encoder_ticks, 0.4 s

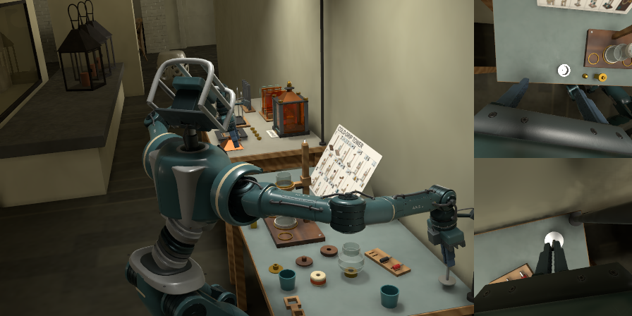R joints 108 76 -117 67 94 -72 18, 467 -619 92, 18 -9 -98, -46 -89 0, 6. L joints 106 69 -76 116 105 -99 13, 400 277 269, 20 -15 -97, -61 -79 0, 92. Torso joints 251. Base. Camera -712 -1252 897, 55 76 -35, 79 -61 -7
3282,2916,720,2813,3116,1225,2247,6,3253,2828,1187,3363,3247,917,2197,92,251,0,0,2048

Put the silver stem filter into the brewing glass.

3383,2964,737,3012,3058,1122,2356,0,3252,2829,1187,3364,3246,918,2197,92,251,0,0,2048
